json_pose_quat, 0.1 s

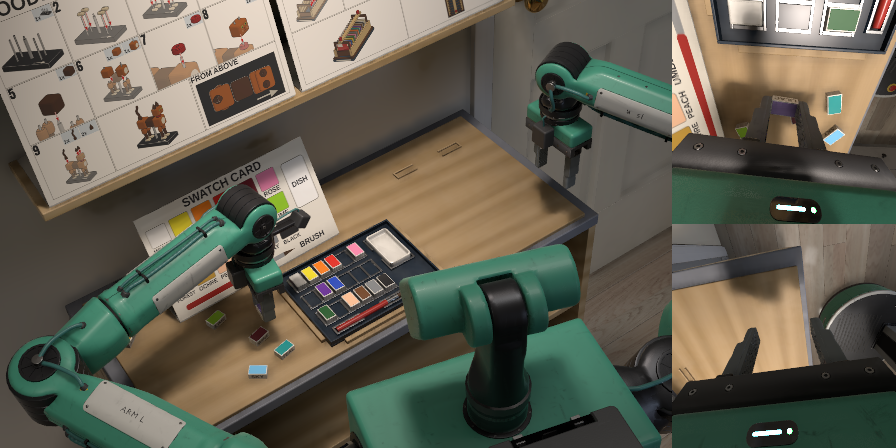R 587 -360 120, -1 0 -100, -97 -26 1, 60. L 539 186 55, -1 1 -100, -99 -14 1, 29. Base. Camera -605 333 1331, 70 -17 -70, -32 -95 -8
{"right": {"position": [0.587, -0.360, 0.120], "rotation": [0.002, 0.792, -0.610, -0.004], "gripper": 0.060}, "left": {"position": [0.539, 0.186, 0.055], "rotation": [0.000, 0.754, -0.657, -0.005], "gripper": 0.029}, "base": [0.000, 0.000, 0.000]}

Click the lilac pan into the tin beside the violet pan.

{"left": {"position": [0.548, 0.137, 0.055], "rotation": [0.000, 0.771, -0.637, -0.002], "gripper": 0.018}}
